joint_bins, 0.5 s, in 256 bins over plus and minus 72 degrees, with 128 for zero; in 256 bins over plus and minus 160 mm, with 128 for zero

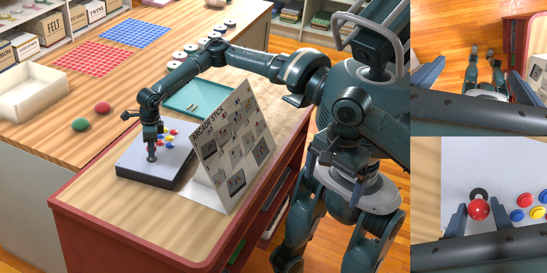R joints 67 81 -82 84 -92 75 -142, 402 -540 102, 0 -1 -100, -58 -82 0, 41. L joints 111 38 -74 103 -66 113 -108, 389 149 426, 0 0 -100, 0 -100 0, 110. Torso joints 499. Base. Camera 1089 527 1114, -53 -60 -60, -76 64 2

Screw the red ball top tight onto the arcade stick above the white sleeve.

126 128 130 128 128 128 120 50 128 128 128 128 128 128 128 255 128 128 128 128
